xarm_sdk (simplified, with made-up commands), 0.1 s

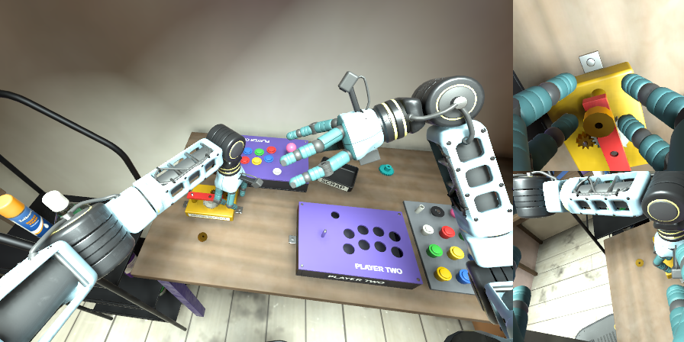R 403 -110 380, 7 89 -45, 85 -29 -44, 112, tips 19 -66 131, 19 66 131, -19 66 131, -19 -66 131. L 530 12 82, 1 0 -100, -85 52 0, 32, tips 19 25 131, 19 -24 131, -19 -25 131, -19 24 131. Base. Head -7 50. Camera 130 -11 681, 63 -8 -77, -12 -99 0
right.set_servo_cartesian([403.2, -110.1, 379.9, -136.0, -50.9, 34.4])
right.set_gripper_position(850)
right.move_thumb(18.6, -65.8, 131.2)
right.move_index(18.6, 65.7, 131.2)
right.move_middle(-18.6, 65.7, 131.2)
right.move_ring(-18.6, -65.7, 131.2)
left.set_servo_cartesian([530.0, 11.6, 82.3, -179.9, 0.4, -121.5])
left.set_gripper_position(247)
left.move_thumb(18.6, 24.5, 131.2)
left.move_index(18.6, -24.1, 131.4)
left.move_middle(-18.6, -24.7, 131.2)
left.move_ring(-18.6, 24.0, 130.7)
base.move(0.0, 0.0, 0.0)
head.move(-6.9, 50.3)

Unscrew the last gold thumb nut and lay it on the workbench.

right.set_servo_cartesian([403.3, -110.0, 379.9, -136.1, -50.8, 34.4])
left.set_servo_cartesian([521.2, 21.7, 82.0, -180.3, 0.0, -161.5])
left.set_gripper_position(248)
left.move_index(18.6, -24.2, 131.3)
left.move_middle(-18.6, -23.7, 130.6)
left.move_ring(-18.6, 23.4, 130.1)
base.move(0.0, -0.2, 0.0)
